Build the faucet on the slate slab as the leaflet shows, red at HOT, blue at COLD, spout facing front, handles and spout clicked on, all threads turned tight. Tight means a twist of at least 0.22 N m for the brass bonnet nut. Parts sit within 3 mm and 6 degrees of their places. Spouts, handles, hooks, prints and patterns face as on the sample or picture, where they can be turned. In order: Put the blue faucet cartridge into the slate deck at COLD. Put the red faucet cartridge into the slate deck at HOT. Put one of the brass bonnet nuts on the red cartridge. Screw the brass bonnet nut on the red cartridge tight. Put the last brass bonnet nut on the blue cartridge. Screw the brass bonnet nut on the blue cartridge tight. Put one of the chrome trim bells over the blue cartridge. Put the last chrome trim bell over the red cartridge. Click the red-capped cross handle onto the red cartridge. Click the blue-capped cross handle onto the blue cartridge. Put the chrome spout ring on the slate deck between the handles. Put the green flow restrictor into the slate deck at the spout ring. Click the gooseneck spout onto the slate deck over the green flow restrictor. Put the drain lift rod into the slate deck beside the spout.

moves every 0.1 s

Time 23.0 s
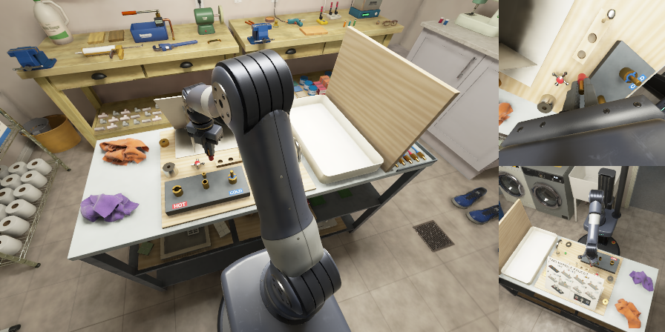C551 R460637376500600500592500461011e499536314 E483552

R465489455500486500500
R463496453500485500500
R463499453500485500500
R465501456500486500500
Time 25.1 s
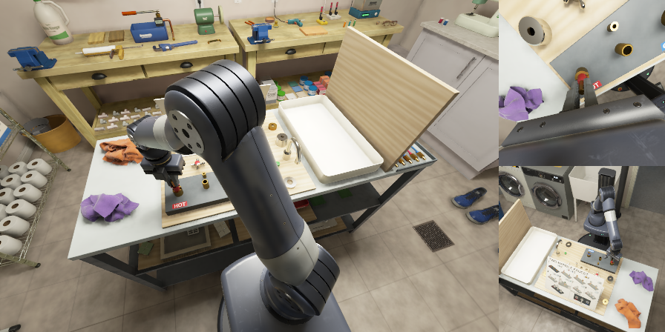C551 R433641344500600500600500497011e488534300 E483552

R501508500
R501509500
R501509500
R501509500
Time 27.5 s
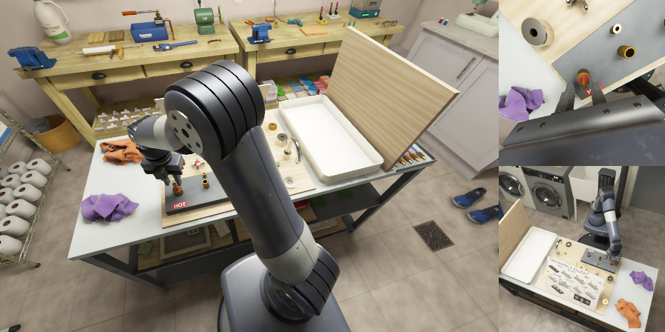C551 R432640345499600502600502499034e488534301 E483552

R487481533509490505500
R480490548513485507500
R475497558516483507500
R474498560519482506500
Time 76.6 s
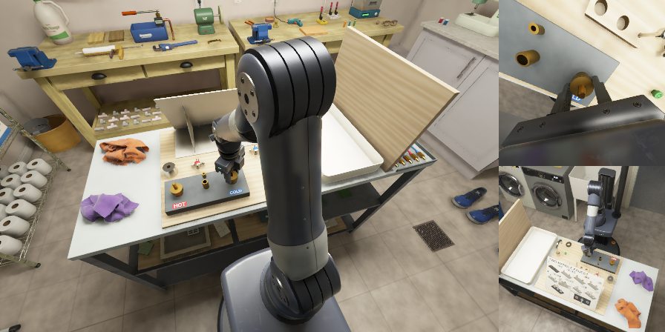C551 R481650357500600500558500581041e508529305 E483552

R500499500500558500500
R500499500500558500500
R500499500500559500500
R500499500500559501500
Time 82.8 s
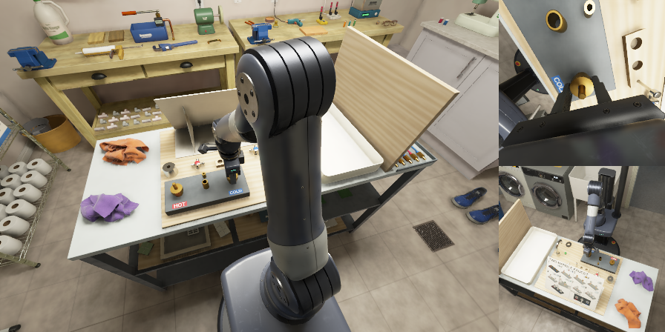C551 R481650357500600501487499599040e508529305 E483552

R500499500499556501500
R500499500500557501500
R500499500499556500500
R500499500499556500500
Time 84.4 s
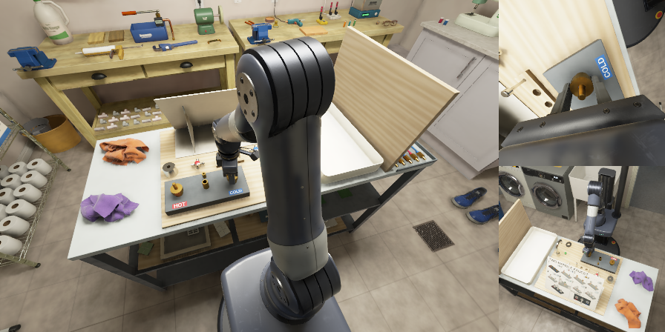C551 R481650357500600501496501400040e508530306 E483552

R500499500500556500500
R500499500500555501500
R500499500500552501500
R500499500500533500500
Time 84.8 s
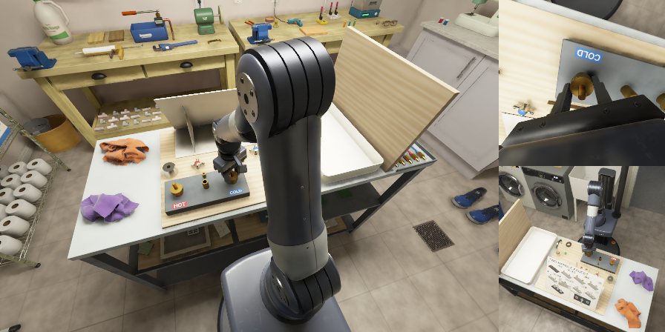C551 R481650357499600501428500431040e508529305 E483552

hold
hold
hold
R500499500500491501510
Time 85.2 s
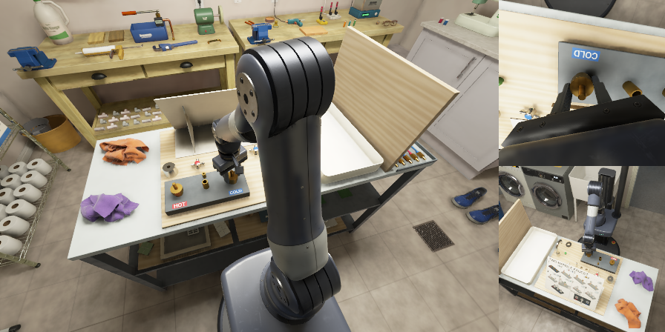C551 R481650357499600501426500433041e508530306 E483552

R500499500500480501509
R501500500500464500500
R501500499500451500500
R501500499500445500500
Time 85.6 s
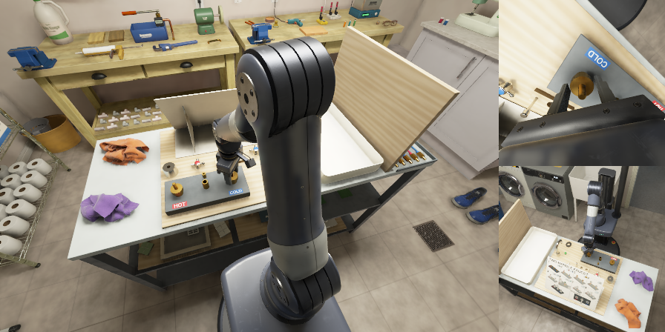C551 R481650357499600500475500403049e508530306 E483552

R501499499500443500500
R501499500500443500500
R501500500501443500500
R501500499501443500500
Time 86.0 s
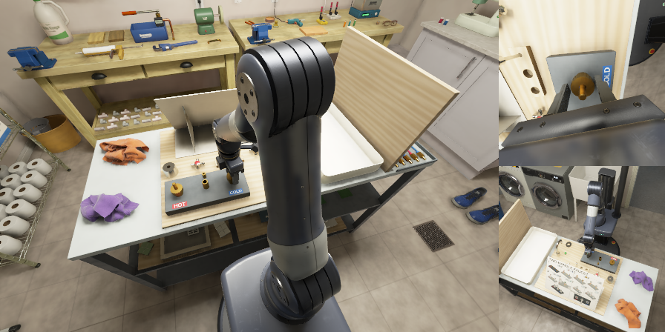C551 R481650357499600501547501412049e508530306 E483552

R501499499500443500500
R500499500500444500500
R500500500500444500500
R501500499500443500500
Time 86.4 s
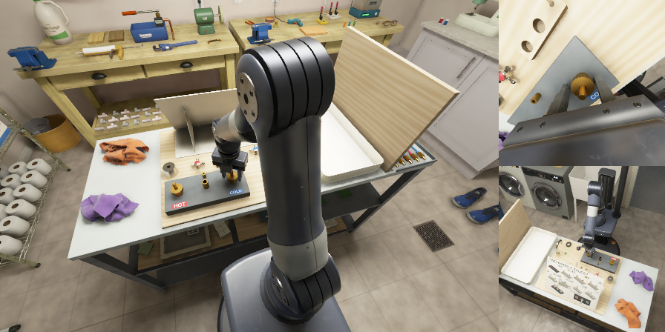C551 R481650357499600500599501487049e508530306 E483552

R501500499500443500500
R501499500500443500500
R501499500501444500500
R501500499501444500500
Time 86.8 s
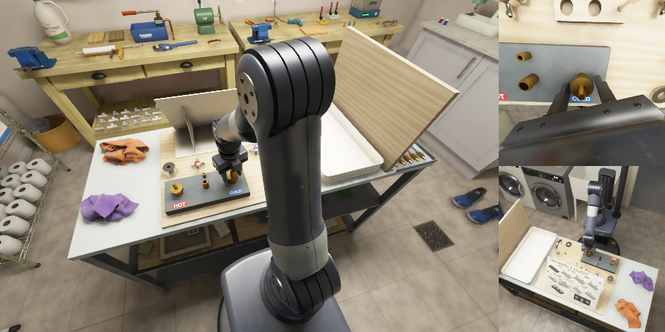C551 R481650357499600501576500565049e508530306 E483552

R501500499500443500500
R500499500500443500500
R500499500500444500500
R501499500500444500500
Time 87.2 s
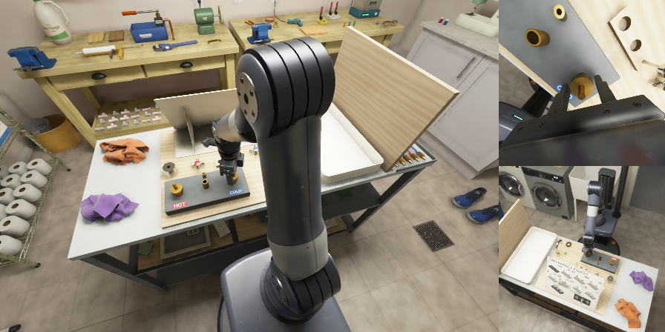C551 R481650357499600500501500600049e508530306 E483552

R501500500500443500500
R501500499500443500500
R500500499501446500500
R501499499501460501500
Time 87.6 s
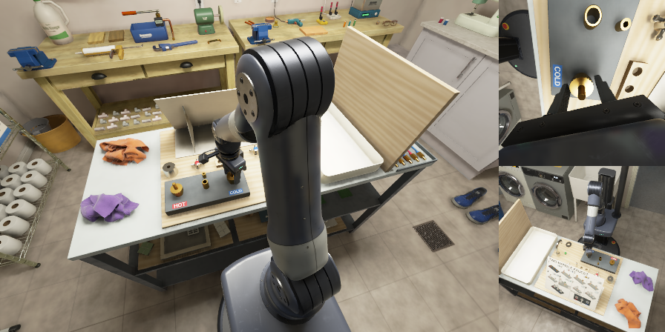C551 R481650357499600501434499575049e508530306 E483552

R501499500500476500488
R501499500500489500500
R500500500
hold
R500500500500500500495
hold
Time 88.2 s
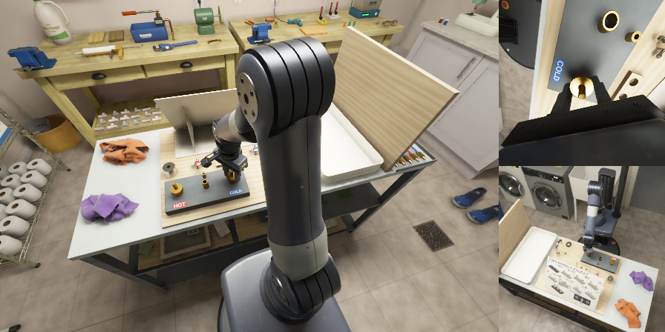C551 R481650357499600500419499559040e508530306 E483552

hold
R500500500500523500500
R500500500500546500500
R500500500500555500500
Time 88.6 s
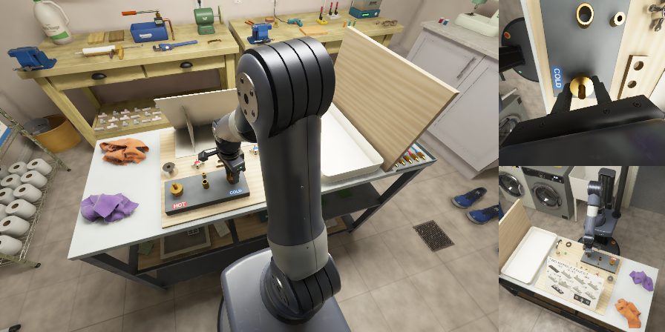C551 R481650357499600501451499587040e508530306 E483552

R500500500500556500500
R500500500500556500500
R500500500500556501500
R500500500500556501500
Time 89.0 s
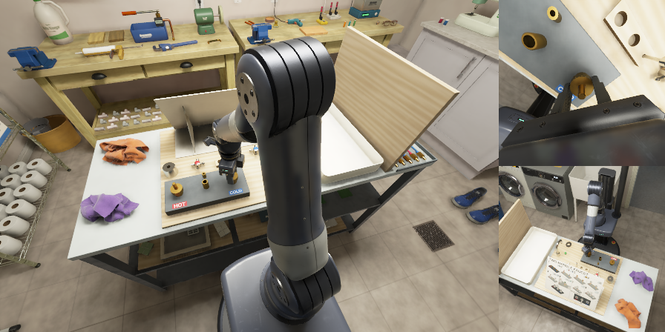C551 R481650357499600501530499595040e508529305 E483552

R500500500499556500500
R500500500499555500500
R500500500500555500500
R500500500500556501500
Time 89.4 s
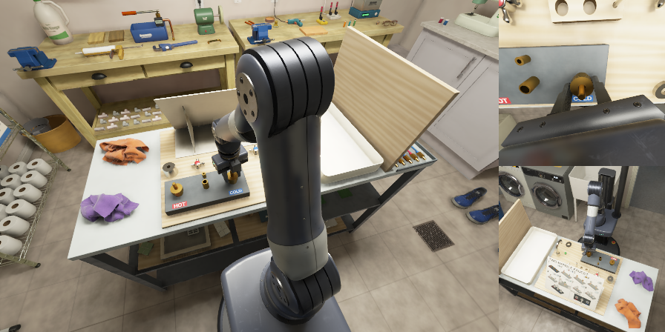C551 R481650357500600501586500552040e508530306 E483552

R500500500500556501500
R500500500500555500500
R500500500500554500500
R500500500500555501500
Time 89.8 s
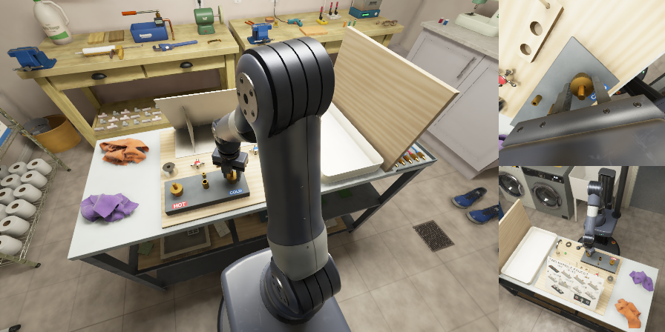C551 R481650357500600501593501463040e508530306 E483552

R500500500500555501500
R500500500500556501500
R500500500500556501500
R500500500500555501500
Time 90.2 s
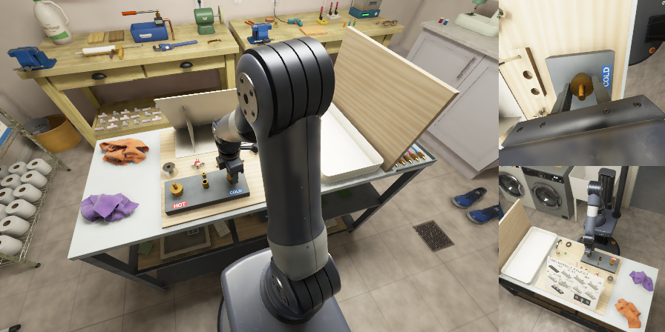C551 R481650357500600501545501411040e508530306 E483552

R500500500500555501500
R500500500500556501500
R500500500500556500500
R500500500500555500500
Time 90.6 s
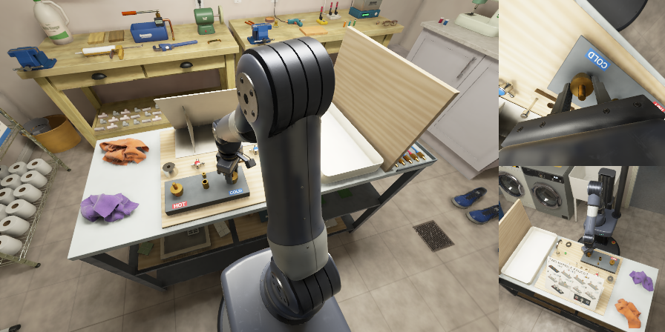C551 R481650357500600501465500406040e508530306 E483552

R500500500500551501500
R500500500500532501500
R500500500500512500500
hold
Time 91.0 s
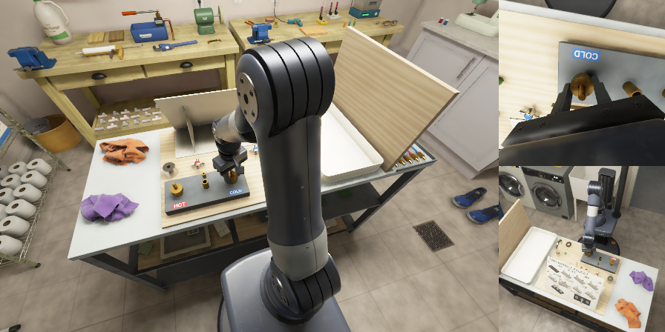C551 R481650357500600501425500434040e508530306 E483552

hold
R500500500500491500510
R500500500500480500500
R500500500500464500500
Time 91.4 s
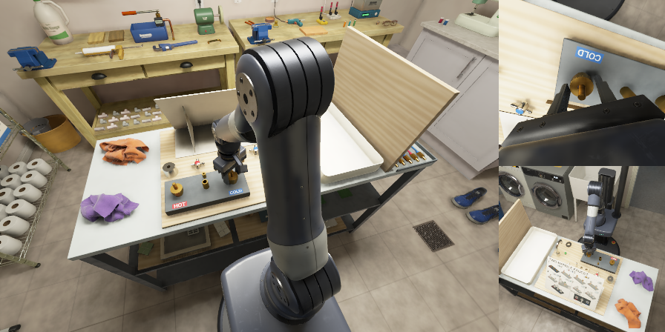C551 R481650357500600501440500420050e508530306 E483552

R501500500500451500500
R501499500500446500500
R501499500500445500500
R501499499500444501500
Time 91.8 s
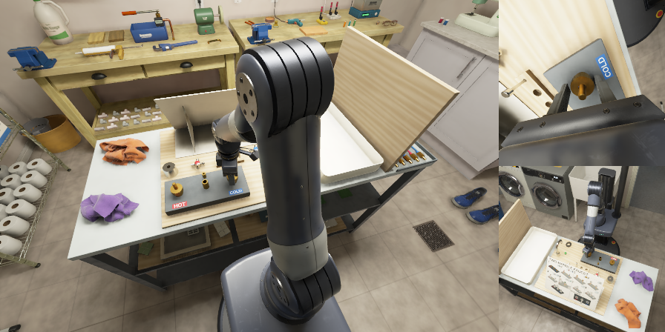C551 R481650357499600501516501401050e508530306 E483552

R501500499500444501500
R501500499500444500500
R500500500501443500500
R500499500501443500500
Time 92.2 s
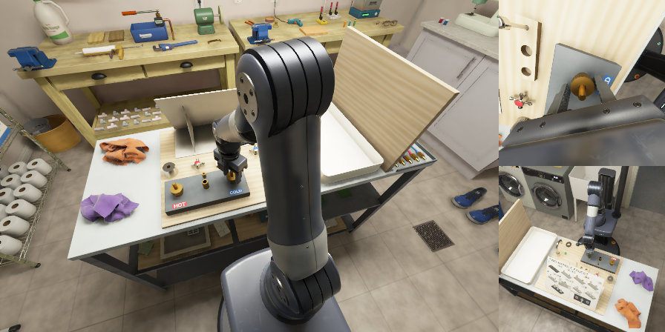C551 R481650357499600501584501446050e508530306 E483552

R501499500500444500500
R501500499500444500500
R501500499500444500500
R501499499500445500500
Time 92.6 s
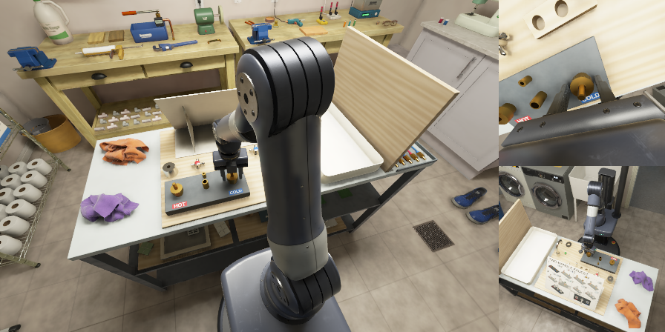C551 R481650357499600500597501526050e508530306 E483552

R501499500501445500500
R501500500501444500500
R500500500500443500500
R500500500500444500500
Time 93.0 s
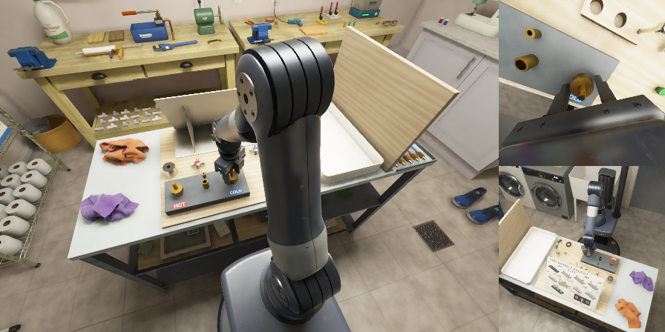C551 R481650357499600500545500589050e508530306 E483552

R501499500500444500500
R501499499501445500500
R501500499501447500500
R501500499500460500500
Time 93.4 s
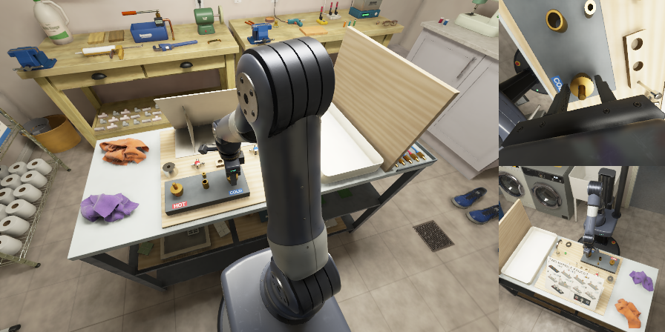C551 R481650357499600501476499597050e508530306 E483552

R500499500500476500500
R500499500500489500500
hold
hold
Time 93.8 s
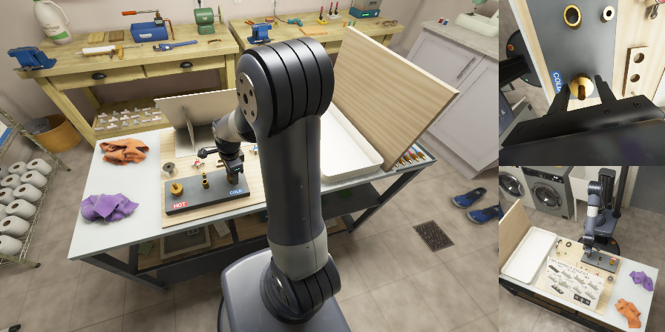C551 R481650357499600500455499589050e508530306 E483552

R501500500500500500487
hold
hold
hold
hold
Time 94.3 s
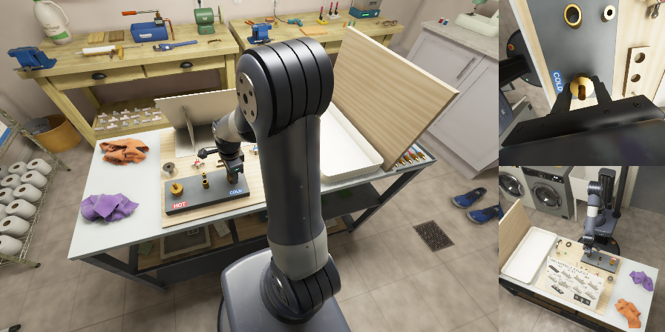C551 R481650357500600500455500589041e508530306 E483552

R500499500501501501494
hold
R500499500500500500500
hold
hold
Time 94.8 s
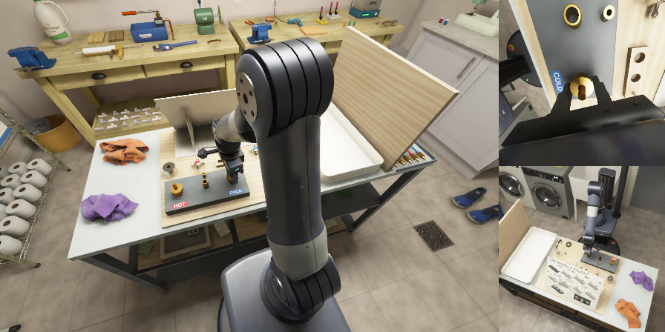C551 R481650357500600500455500589041e508530306 E483552

R501499500500523500500
R501499500500546500500
R501499500500555500500
R501499500500555500500
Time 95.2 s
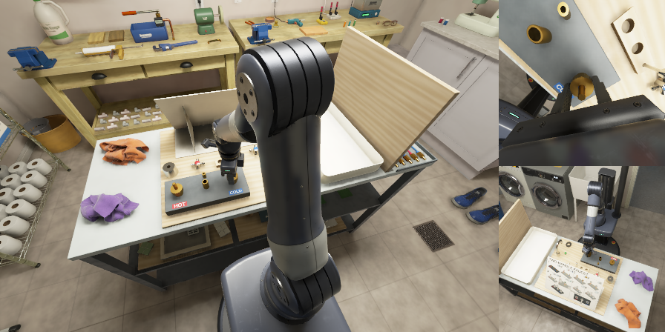C551 R481650357499600500507500600041e508530306 E483552

R500499500500555500500
R500499500500555500500
R500499500500556500500
R500499500500556500500
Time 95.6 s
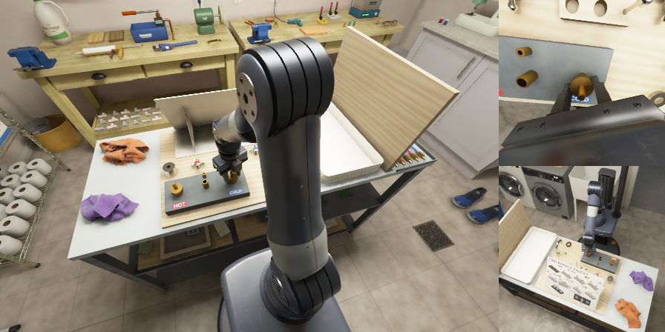C551 R481650357499600501584500554041e508530306 E483552

R500499500500556500500
R500499500500555500500
R500499500500555500500
R500499500500555500500
